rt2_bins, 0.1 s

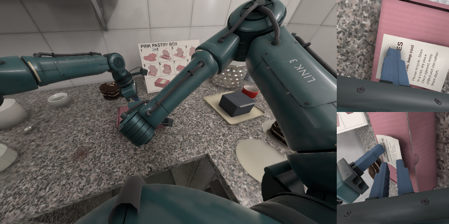R 449 0 106, 82 -1 -57, -57 0 -82, 13. L 552 -5 78, -1 -30 -95, -100 2 0, 0. Base. Head -15 42. Camera 109 -21 413, 72 -19 -67, -26 -97 0

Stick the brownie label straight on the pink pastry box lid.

0 123 116 134 128 128 128 225 121 128 131 128 128 128 255 128 128 128 128 128
